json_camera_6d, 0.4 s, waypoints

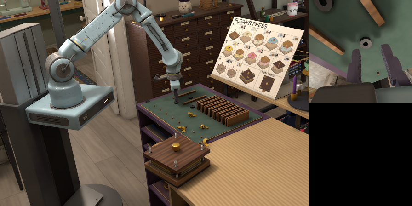R 106 -40 1805, 11 90 42, 1 42 -91, 32. Base. Camera 788, -10 -90 -42
{"arm": {"position": [0.106, -0.040, 1.805], "rotation": [0.994, -0.102, -0.034, 0.013, 0.422, -0.906], "gripper": 0.032}, "base": [0.000, 0.000, 0.000]}

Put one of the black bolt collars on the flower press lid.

{"arm": {"position": [0.107, -0.017, 1.819], "rotation": [0.994, -0.102, -0.033, 0.013, 0.423, -0.906], "gripper": 0.032}, "base": [0.000, 0.000, 0.000]}
